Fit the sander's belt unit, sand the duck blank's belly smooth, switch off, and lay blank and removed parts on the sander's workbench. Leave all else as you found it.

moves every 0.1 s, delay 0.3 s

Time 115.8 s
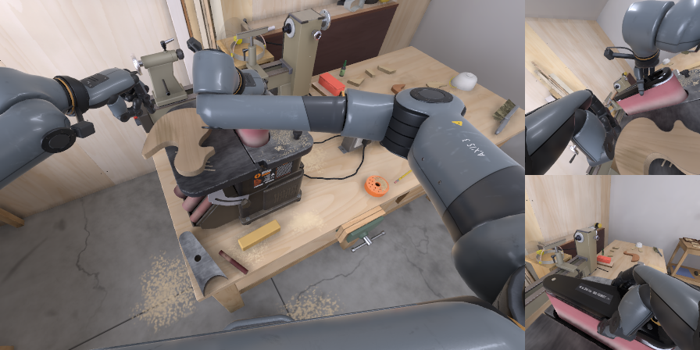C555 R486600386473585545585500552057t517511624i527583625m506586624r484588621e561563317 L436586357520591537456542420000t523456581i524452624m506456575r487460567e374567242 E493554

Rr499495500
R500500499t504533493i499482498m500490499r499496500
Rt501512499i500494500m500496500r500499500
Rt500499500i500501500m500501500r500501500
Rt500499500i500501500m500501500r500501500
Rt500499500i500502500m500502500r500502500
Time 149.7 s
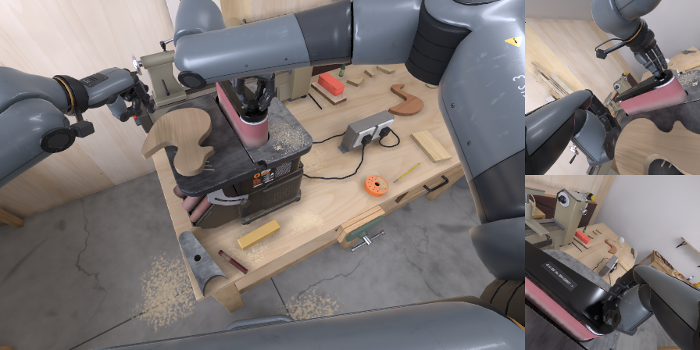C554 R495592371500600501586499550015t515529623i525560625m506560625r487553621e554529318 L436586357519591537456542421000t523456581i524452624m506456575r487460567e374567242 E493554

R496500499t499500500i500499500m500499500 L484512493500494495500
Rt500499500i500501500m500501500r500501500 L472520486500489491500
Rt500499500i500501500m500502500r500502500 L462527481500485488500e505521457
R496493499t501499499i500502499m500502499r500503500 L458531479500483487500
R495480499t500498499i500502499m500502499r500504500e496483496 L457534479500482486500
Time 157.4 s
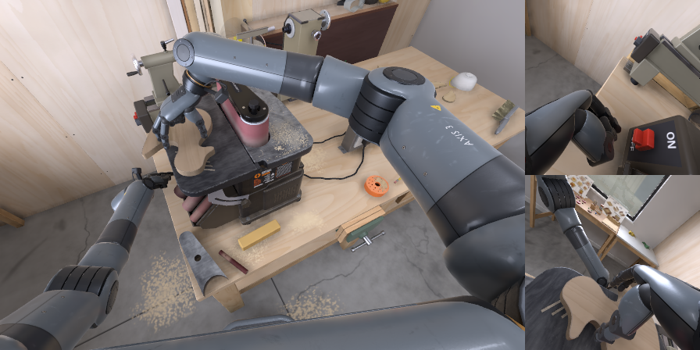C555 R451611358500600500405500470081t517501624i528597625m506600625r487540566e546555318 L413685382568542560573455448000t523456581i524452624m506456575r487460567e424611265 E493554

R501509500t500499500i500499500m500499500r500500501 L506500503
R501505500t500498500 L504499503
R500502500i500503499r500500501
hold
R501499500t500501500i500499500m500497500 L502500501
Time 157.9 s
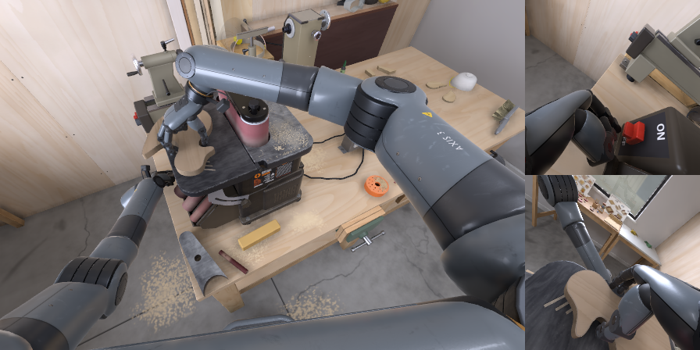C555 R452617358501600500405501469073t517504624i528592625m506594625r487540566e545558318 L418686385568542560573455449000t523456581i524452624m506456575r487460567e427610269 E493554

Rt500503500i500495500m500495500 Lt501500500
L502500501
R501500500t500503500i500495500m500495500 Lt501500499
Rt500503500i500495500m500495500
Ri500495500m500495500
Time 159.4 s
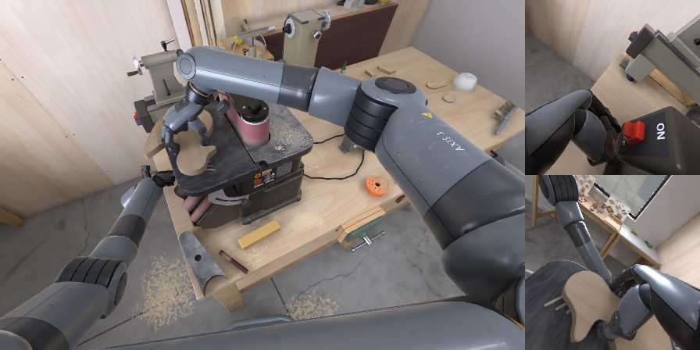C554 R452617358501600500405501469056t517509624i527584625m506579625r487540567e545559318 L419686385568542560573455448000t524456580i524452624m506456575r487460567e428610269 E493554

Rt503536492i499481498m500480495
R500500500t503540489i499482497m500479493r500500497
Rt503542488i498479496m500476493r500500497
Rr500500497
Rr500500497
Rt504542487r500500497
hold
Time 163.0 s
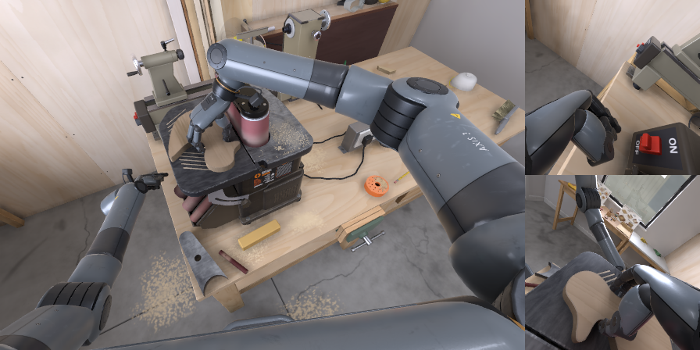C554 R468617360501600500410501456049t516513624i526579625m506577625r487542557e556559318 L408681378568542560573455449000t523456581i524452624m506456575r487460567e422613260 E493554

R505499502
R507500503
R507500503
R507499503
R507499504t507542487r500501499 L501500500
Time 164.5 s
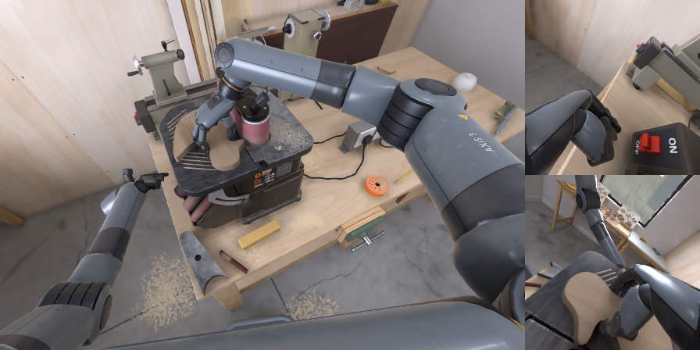C554 R471617360501600500409500458049t514514624i526578625m506579625r486543556e559559318 L408681379568542560573455449000t523456581i524452624m506456575r487460567e422613260 E493554

hold
R501500503500504500500t511541487
R501500503501505500500e505496500
hold
R503499503500504499500
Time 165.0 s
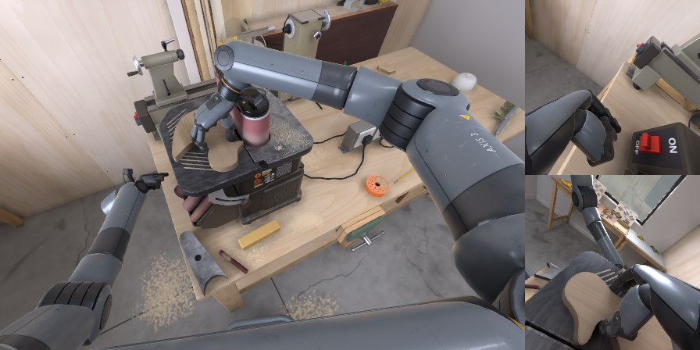C554 R470617360501600499408500461049t514514624i526578625m506579625r486543556e560559318 L408681379568542560573455449000t523456581i524452624m506456575r487460567e422613260 E493554

R502500503 L500500500
R502500504
L501500501
R504500504
hold
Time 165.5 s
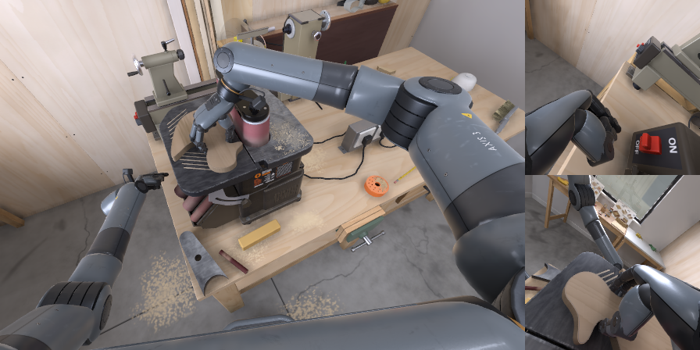C554 R470617359501600500407501463048t515514624i526579625m506579625r486543556e560559318 L408681379568542560573455449000t523456581i524452624m506456575r487460567e422613260 E493554

R503500504500504500500
R502500504500505500500
R501500504501506499500
R501500503501506499500
R501500503500506500500
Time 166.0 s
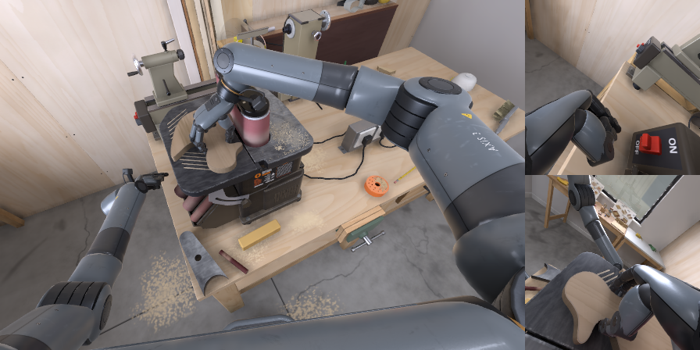C554 R469617359500600499407500464048t516514624i526579625m506579625r486543556e561559318 L408681379568542560573455449000t523456581i524452624m506456575r487460567e422613260 E493554

R502500503500506500500
R502500504500506499500t510541487m500473490
R501500504500506499500
R501500504501506500500
R501500504501506500500
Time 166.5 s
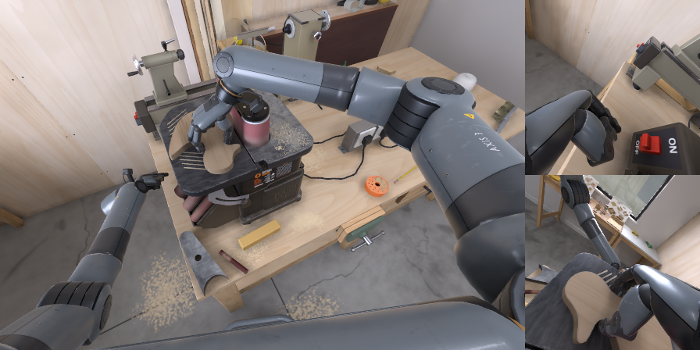C554 R468617359500600500405500469048t516514623i526579625m506579625r486543556e562559318 L408681379568542560573455449000t523456581i524452624m506456575r487460567e423613260 E493554

R502500504500506499500
R502500504500506499500
R501500504500506500500
R501500505500506500500
R502500505501506499500
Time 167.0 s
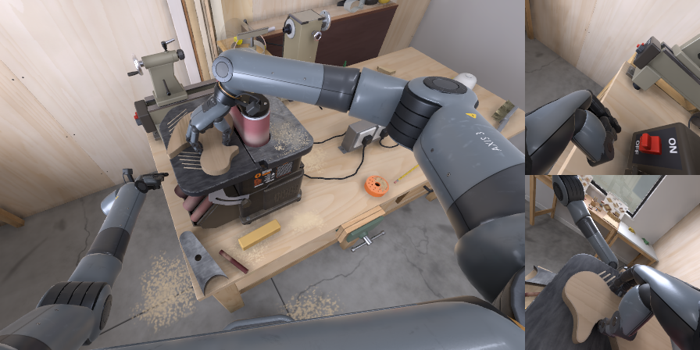C554 R467617358501600500404500474048t517514624i526579625m506579625r486543556e562559318 L408681379568542560573455449000t523456581i524452624m506456575r487460567e423613260 E493554

R502500505501506499500
R502500505500506500500
R502500505500506500500
R502500505
R502500505501505499500
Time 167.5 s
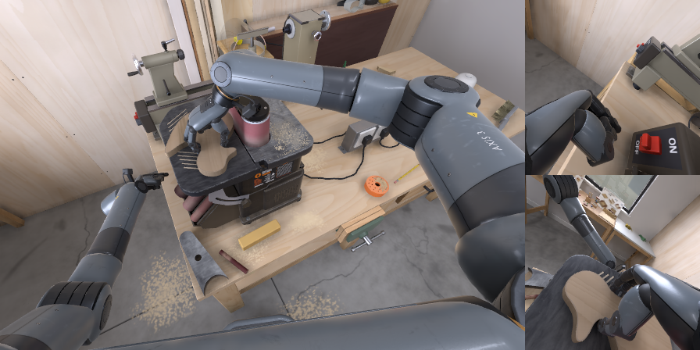C554 R466617358501600500402501479048t518514624i526579625m506578625r486543556e563558318 L408681379568542560573455449000t523456581i524452624m506456575r487460567e423613260 E493554

R502500504500506499500
R502500504500506500500
R502500504500506500500
R501500504500506499500 L501500500
R501500504501506499500e501493501
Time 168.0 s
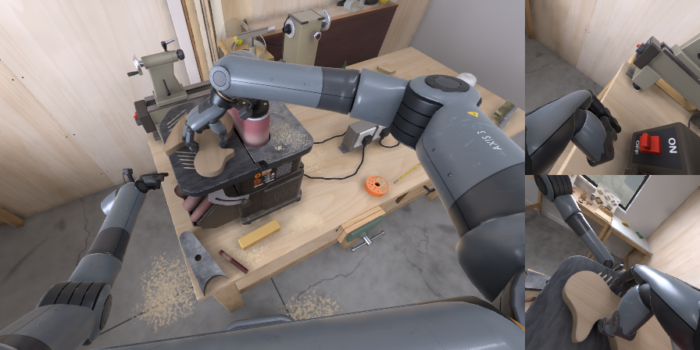C554 R465617357501600499401501484048t518514624i526579625m506578625r486543556e563558318 L408681379568542560573455449000t523456581i524452624m506456575r487460567e422613260 E493554

R501500504501506500500
R502500504500506500500
R502500504
R501500504500505499500
R501500504500506499500
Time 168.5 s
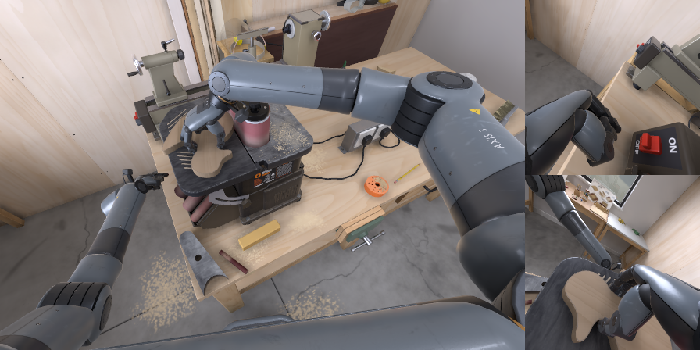C554 R464618357500600500401500489048t518514624i526579625m506578625r486543556e563557318 L408682379568542560573455449000t523456581i524452624m506456575r487460567e423613260 E493554

R501500504500506500500
R502500505501506500500t507541488
R503500505501506499500
R503500505500506499500
R502500505500506500500
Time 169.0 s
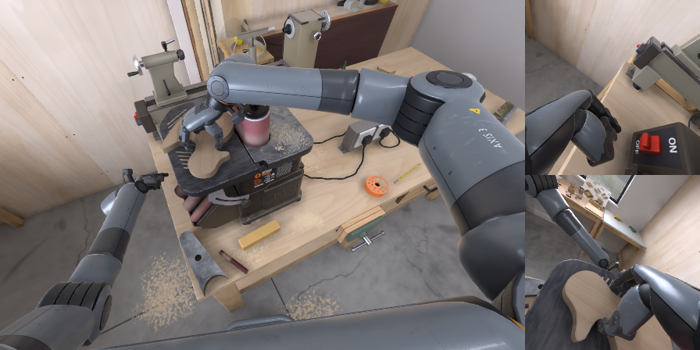C554 R462618357500600499400500494048t518514624i526579625m506578625r486543556e563557319 L408682379568542560573455449000t523456581i524452624m506456575r487460567e423613260 E493554

R502500505500506500500
R502500505
R502500505500505499500
R502500505500506499500
R502500505501506500500
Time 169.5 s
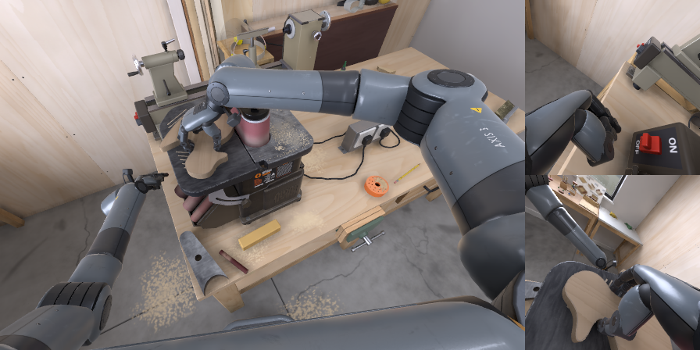C554 R461618356500600499400500500048t518514624i526579625m506578625r486543556e564556319 L408682379568542560573455449000t523456581i524452624m506456575r487460567e423613260 E493554

R502500505501506500500
R502500505t505541488
R502500506500505499500
R502500506500506500500 L501501502
R502500506500505500500
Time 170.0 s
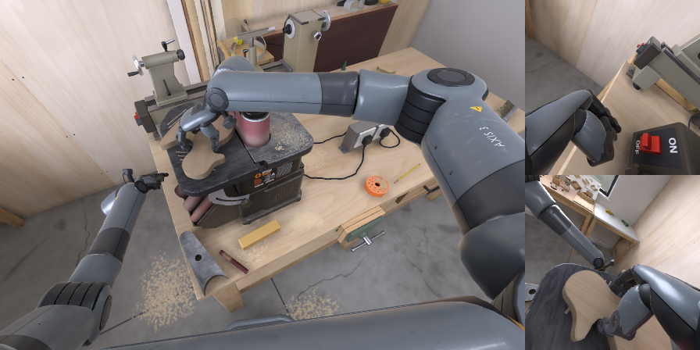C554 R460618356500600500400500505048t519513624i526579625m506578625r486543556e564556319 L408682379568542560573455449000t523456581i524452624m506456575r487460567e423613260 E493554

R502500505500505500500
R502500505501505499500
R502500504501505499500
L500500500
R503500505500502500500
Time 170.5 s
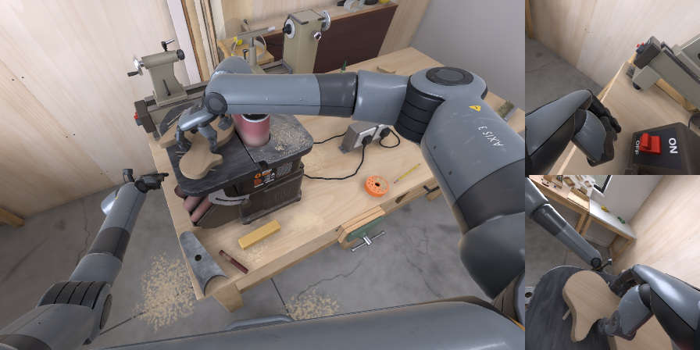C554 R459618356500600499401500510048t518513624i526579625m506578625r486543556e563555319 L408682379568542560573455449000t523456581i524452624m506456575r487460567e423613260 E493554

hold
hold
hold
R503500504500503500500t504541488m500474490
R502500504500504500500
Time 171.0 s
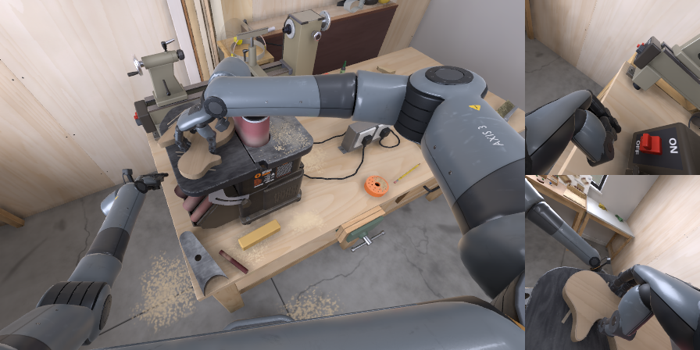C554 R459618356500600500401500512048t518513624i526579625m506578625r486543556e563555319 L408682379568542560573455449000t523456581i524452624m506456575r487460567e422613260 E493554

R501500504500504500500
R501500504500504499500
R500500504500505499500
R500500503500505500500
R501500503500504500500
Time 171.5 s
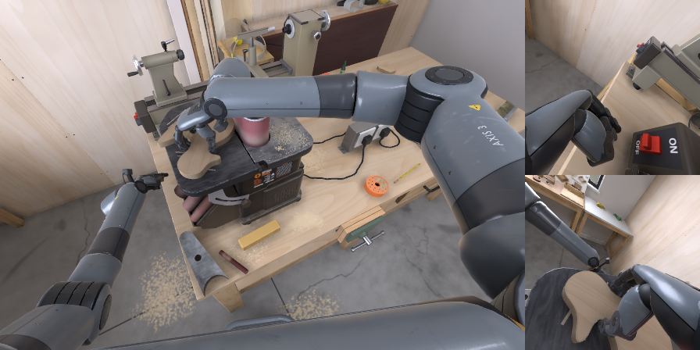C554 R458618356500600500401500515048t517513624i526579625m506578625r486543556e563555319 L408682379568542560573455449000t523456581i524452624m506456575r487460567e422613260 E493554

R501500503500504500500
R501500503500504500500
R501500503501504500500
R500500503501504499500
R500500503500504499500e500495500
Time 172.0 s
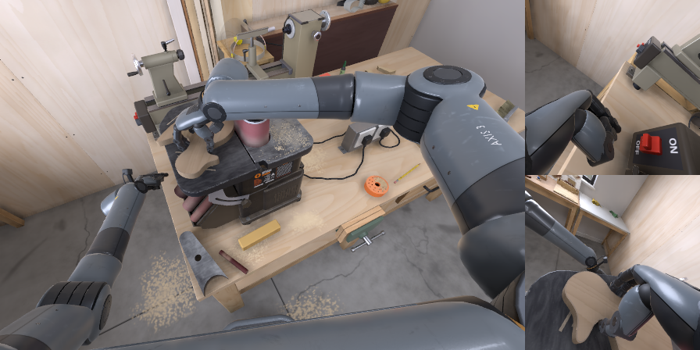C554 R457618356500600499402500520048t516513624i526578625m506578624r486543556e562555319 L408682378568542560573455449000t523456581i524452624m506456575r487460567e422613260 E493554

R501500503500505500500
R501500503
R501500503500504500500
R501500503500505500500
R501500503
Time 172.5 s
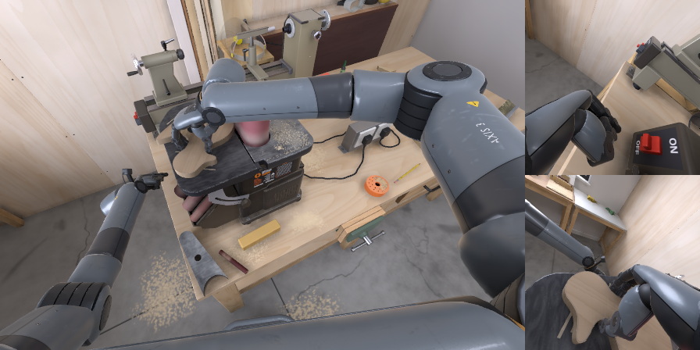C554 R456617356500600500403500524048t516513624i526578625m506578624r486543556e562553319 L408681378568542560573455449000t523456581i524452624m506456575r487460567e422613260 E493554

R502500503500504499500 L502500501
R502500504500504499500
R502500504500504500500
R502500504500505500500
R502500504
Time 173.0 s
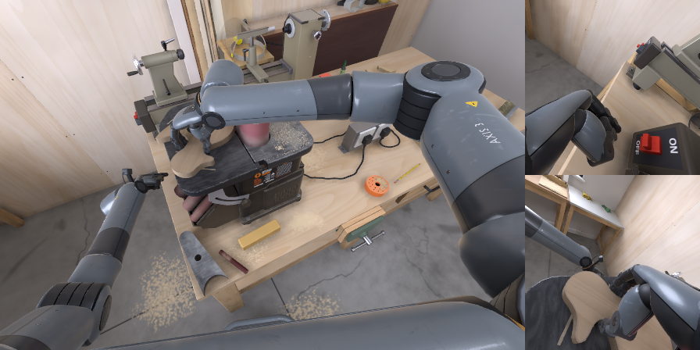C554 R456617356501600499404501529048t517513624i526578625m506578624r486543556e562553319 L408681379568542560573455449000t523456581i524452624m506456575r487460567e422613260 E493554

R502500504500504500500
R502500505500505500500
R502500505
R502500505501504499500
R502500505501505499500
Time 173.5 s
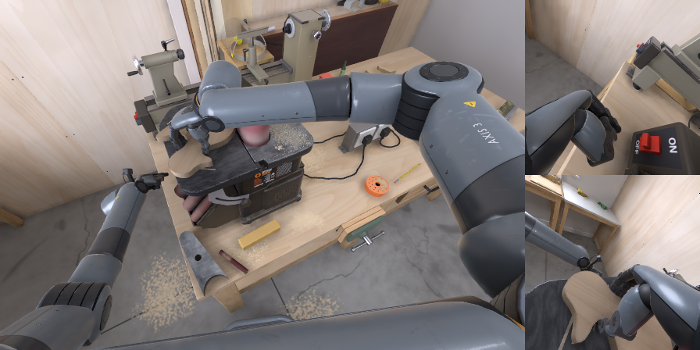C554 R455617356500600499406500533048t517513624i526578625m506578624r486543556e561554319 L408681379568542560573455449000t523456581i524452624m506456575r487460567e423613260 E493554

R502500505500505500500
R502500505500504500500
R502500505500504500500
R502500505500504500500
R502500505500504500500
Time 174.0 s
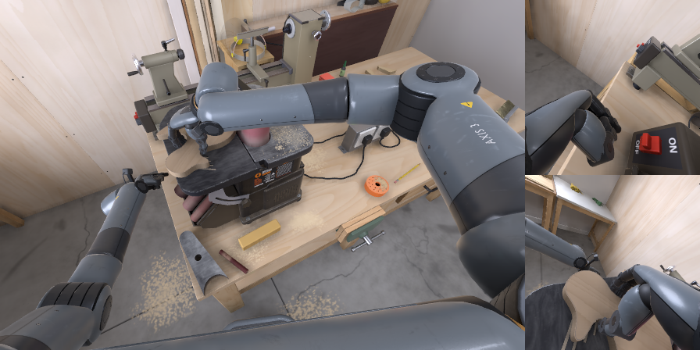C554 R454617356500600499408501538048t518513624i526579625m506577624r486543556e561554319 L409681379568542560573455449000t523456581i524452624m506456575r487460567e423613260 E493554

R502500505501504499500
R502500505501504499500
R502500504500504500500t503542488i499481496
R502500505500504500500
R502500504500504500500 L500500500
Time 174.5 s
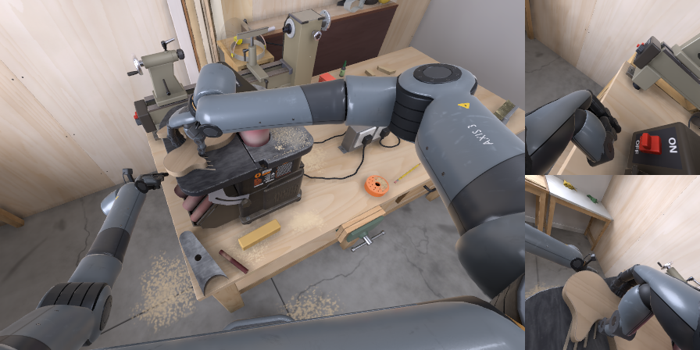C554 R453617357501600499410501543048t518513624i526578625m506577624r486543556e560554319 L408681379568542560573455449000t523456581i524452624m506456575r487460567e423613260 E493554

R502500504500504500500
R501500504500504500500
R501500504501505500500
R502500504
R502500504500504499500
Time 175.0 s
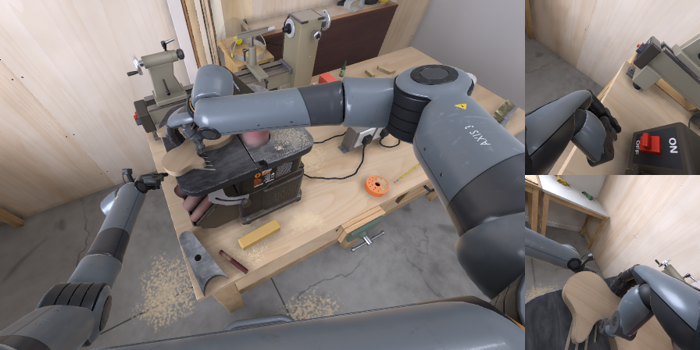C554 R452617357500600499412501547048t517513624i526578624m506577624r486543556e559555319 L408681378568542560573455449000t523456581i524452624m506456575r487460567e422613260 E493554

R502500504500504500500
R502500504500504500500
R502500504500504500500
R502500504500504500500
R502500504500504500500
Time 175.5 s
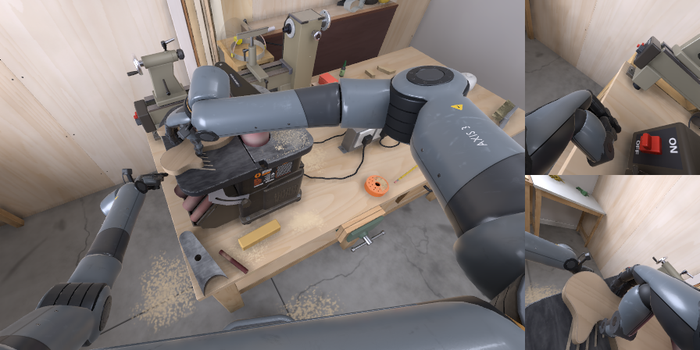C554 R451617357500600499414501551048t516513624i526578624m506577624r486543556e558555319 L408681378568542560573455449000t523456581i524452624m506456575r487460567e422613260 E493554

R502500504501504500500
R503500505501504500500 L502500501
R503500505500504499500
R503500505500504499500
R503500506500504500500
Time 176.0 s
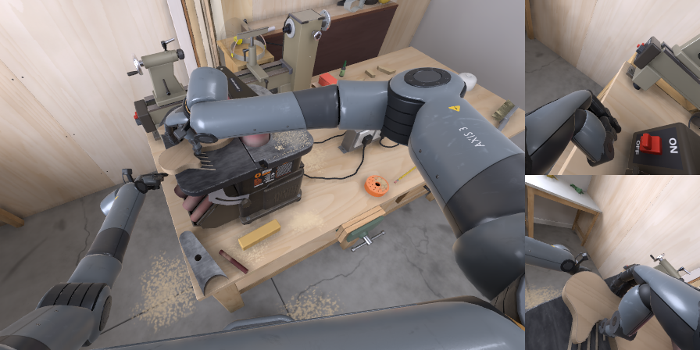C554 R451617357500600499417500555048t517513624i526578624m506577624r486543556e558556319 L408681378568542560573455449000t523456581i524452624m506456575r487460567e422613260 E493554

R503500505500504500500
R503500505501504500500
R503500505501504500500
R503500506500504500500
R503500506500504500500
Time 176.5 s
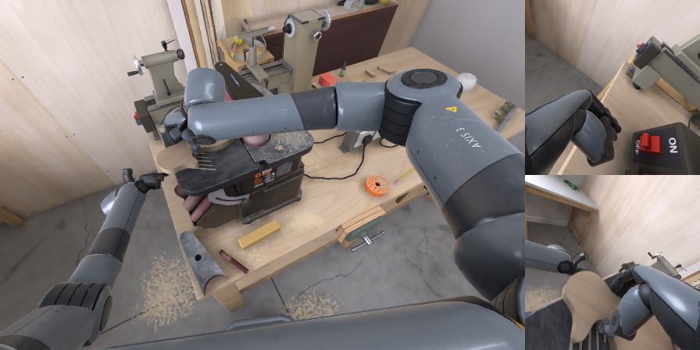C554 R450617358500600499419501559049t518513624i526578624m506577624r486543556e557556319 L408681379568542560573455449000t523456581i524452624m506456575r487460567e423613260 E493554

R503500506
Rt501542488i499482497
hold
hold
hold
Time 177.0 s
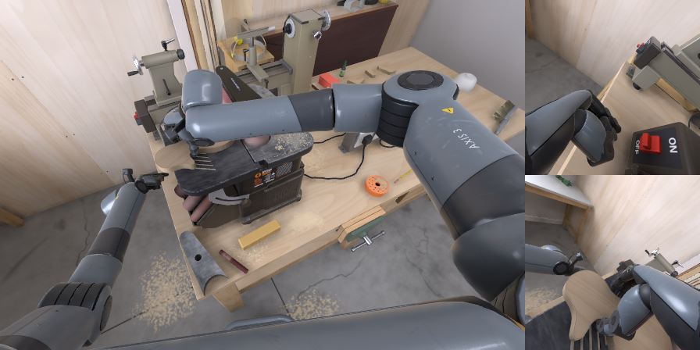C554 R450617358500600499422501563048t520512624i526578624m506576624r486543556e556557319 L409681379568542560573455449000t523456581i524452624m506456575r487460567e423614260 E493554

R504500505501502500500t498542487i499481496
R503500505501503500500
R503500505500503499500e499496500
R503500506i499482497
R502500506501502500500 L500500501
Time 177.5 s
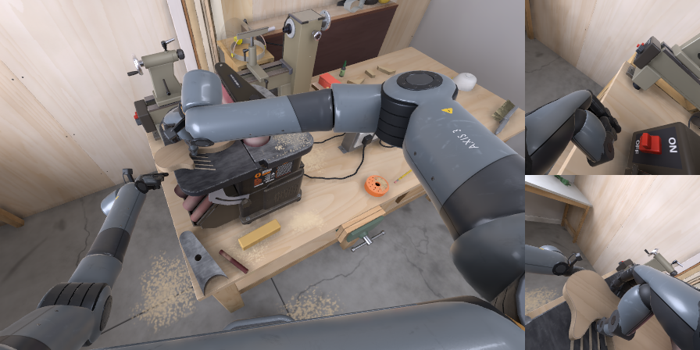C554 R449617358500600499423500564048t520512624i526578625m506576624r486543556e556557319 L409681379568542560573455449000t523456581i524452624m506456575r487460567e423614260 E493554

R502500505501503500500
R502500505500503500500
R503500505500503500500
R503500505
R503500504501503500500
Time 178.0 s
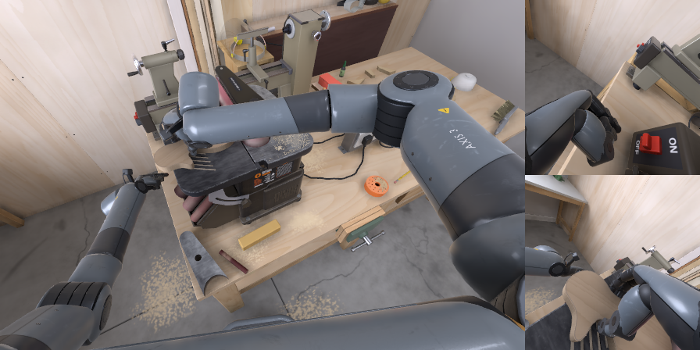C554 R449617359500600499426501568048t518512624i526578625m506576624r486543556e554557319 L408682379568542560573455449000t523456581i524452624m506456575r487460567e422613260 E493554

R502500504500503500500
R502500505500503500500
R502500505500503499500
R502500504500503499500
R503500504500503500500t502543488i500483497
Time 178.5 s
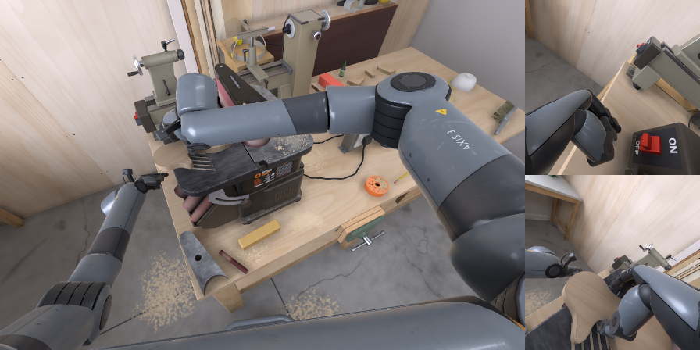C554 R448618359500600499429500571049t517512624i526577625m506576624r486543556e554557319 L408682379568542560573455449000t523456581i524452624m506456575r487460567e422613260 E493554

R503500504500503500500i500483497
R503500504501503500500i500484497
R503500505501503499500i500484497
R503500504500503499500
R504500505500503500500
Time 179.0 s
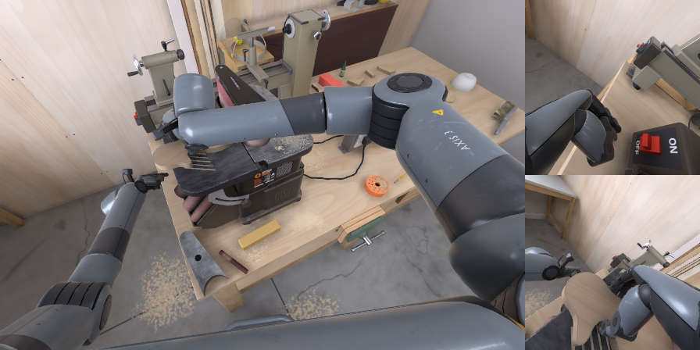C554 R448617359500600499433501574048t515512624i526577625m506576624r486543556e553558319 L408682379568542560573455449000t523456581i524452624m506456575r487460567e422613260 E493554

R504500505500503500500
R504500505500503500500t504543488i500484497 L502500501
R504500505500503499500
R504500505500503499500
R504500505501504500500
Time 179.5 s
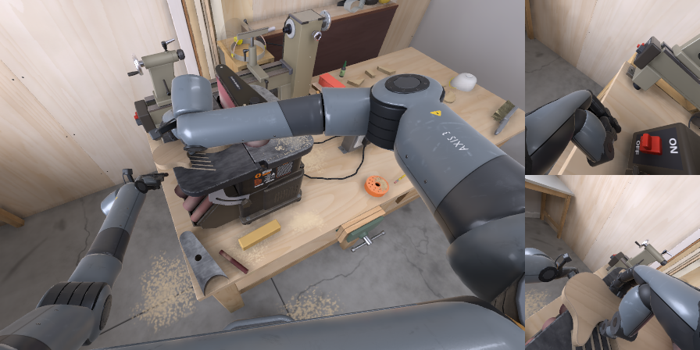C554 R448617359500600499435500576048t515512624i526577625m506576624r486543556e552558319 L408682379568542560573455449000t523456581i524452624m506456575r487460567e423613260 E493554

R504500505501504500500
R505500504500504499500
R505500505500504499500t505543488i500484497
R504500505500503500500
R504500506500503500500
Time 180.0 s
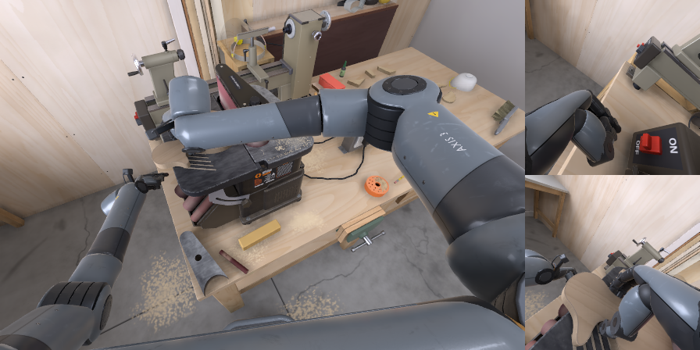C554 R447617360500600500439500579048t515512624i526577625m506576624r486543556e551559319 L409682379568542560573455449000t523456581i524452624m506456575r487460567e423613260 E493554

R504500505500503500500
R504500505501503500500
R504500504501503499500
R503500504500503499500t499544488i500483497 L500500500
R503500505500502500500
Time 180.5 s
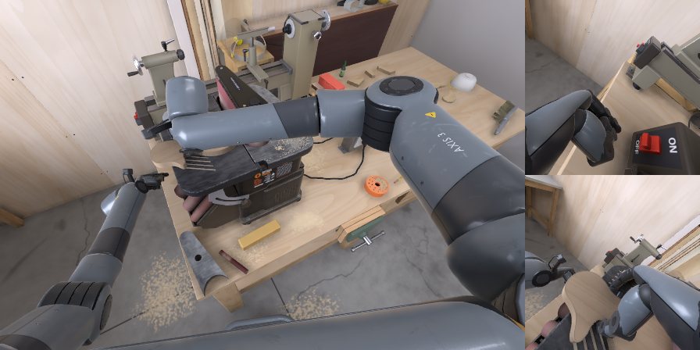C554 R447617360500600499443501582048t519511624i526577625m506575624r486543556e550559319 L408682379568542560573455449000t523456581i524452624m506456575r487460567e423613260 E493554

R503500505501502500500
R503500504501502500500i500483497m500478491
R503500504500502500500i500483497
R503500504500502499500i500483497
R503500504501502499500t499544488i500483497
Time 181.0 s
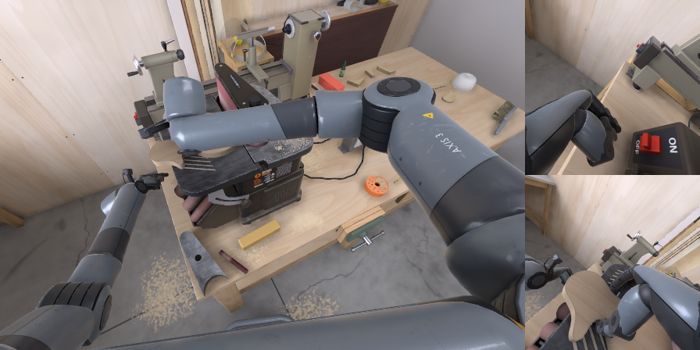C554 R447617360500600499447500585048t519511624i526577625m506575624r486543556e549559319 L408682378568542560573455449000t523456581i524452624m506456575r487460567e422613260 E493554

R503500504501502500500i500484497
R503500504500503500500i500484497
Ri500484497
R503500504501502500500i500484497m500477491
R504500504501502500500i500484497
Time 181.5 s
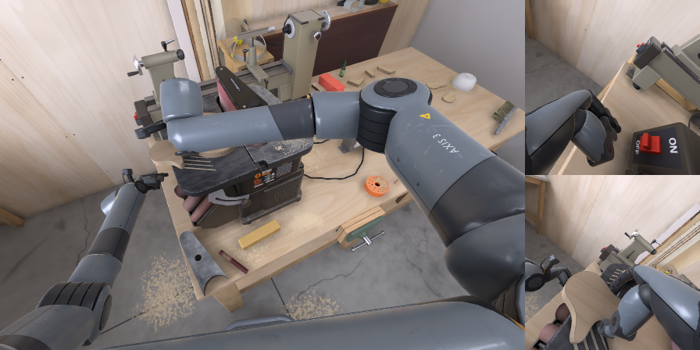C554 R447617360500600499451500587049t517511624i526577625m506575624r486543556e549559319 L408682378568542560573455449000t523456581i524452624m506456575r487460567e423613260 E493554

R504500504500502500500i500484497
R504500504500503499500i500484497 L502500501
Ri500484497
R504500504501502500500i500485497
R504500505501503500500i500485497e499495501
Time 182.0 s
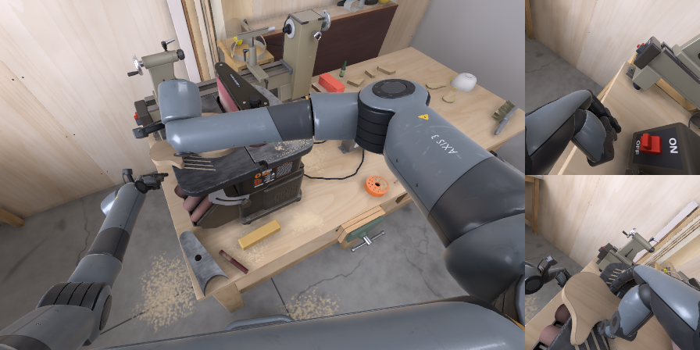C554 R447617360500600499454501589049t516511624i526577625m506575624r486543556e548560318 L408682379568542560573455449000t523456581i524452624m506456575r487460567e423613260 E493554

Ri500485497e499495501
R505500504500502500500i500485497
R505500504500503500500i500485497
Ri500485497
R504500505501502499500i500485497
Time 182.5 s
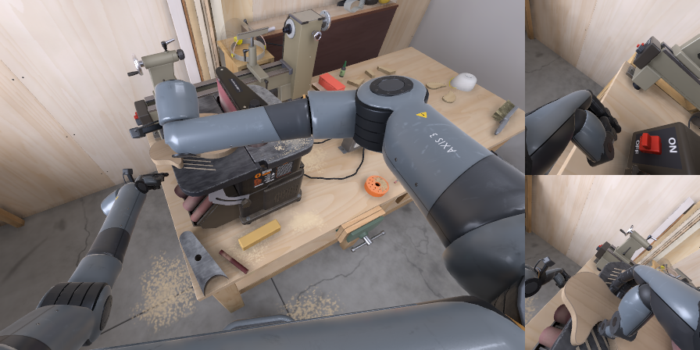C554 R447617360500600500457500590049t516511624i526576625m506575624r486543556e547559319 L409681379568542560573455449000t523456581i524452624m506456575r487460567e423613260 E493554

R504500505500503499500i500485497
R504500505500502500500i500485497
Rt502544488i500485497
Ri500485497
Ri500485497
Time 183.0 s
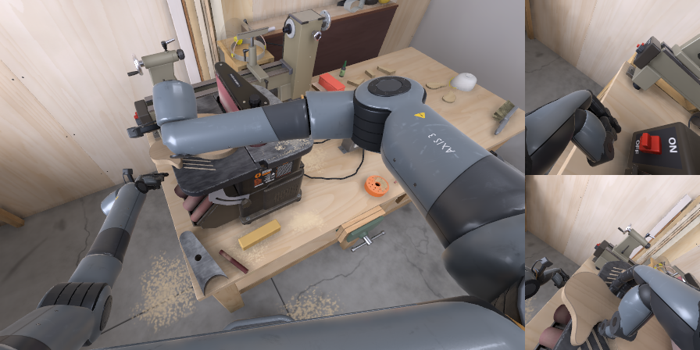C554 R447617360500600499461501592049t516511624i526576625m506575624r486543556e546559318 L409681379568542560573455449000t523456581i524452624m506456575r487460567e423613260 E493554

Ri500485497 L500500501
Ri500485497
Ri500485497
R503500505501501500500i500485497
R503500505501502500500i500485497
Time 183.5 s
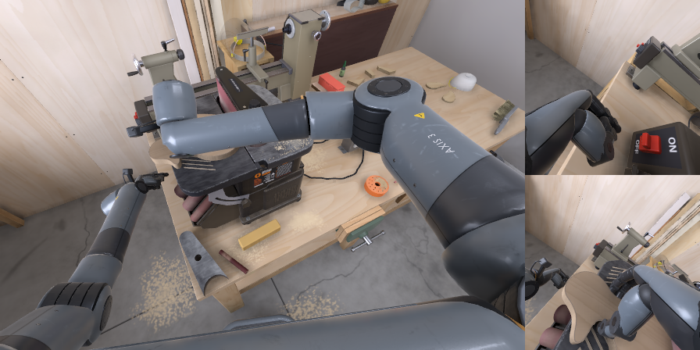C554 R447617360500600499462501592049t517511624i526576625m506575624r486543556e546559318 L408681379568542560573455449000t523456581i524452624m506456575r487460567e423613260 E493554

R503500504500502499500i500485497
R503500504500502499500i500485497
R503500504501502500500i500485497m500478491
R503500504501502500500i500485497
R503500503500502500500i500484497
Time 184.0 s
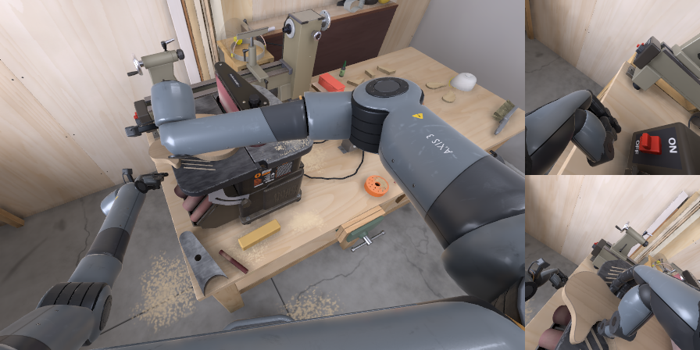C554 R447617360500600499464501593049t517511624i526577625m506575624r486543556e545559318 L408681379568542560573455449000t523456581i524452624m506456575r487460567e422613260 E493554

R503500504500502500500i500485497
R503500504500503500500i500485497
Ri500485497
R503500504501502500500i500485497
R503500504501503500500i500485497
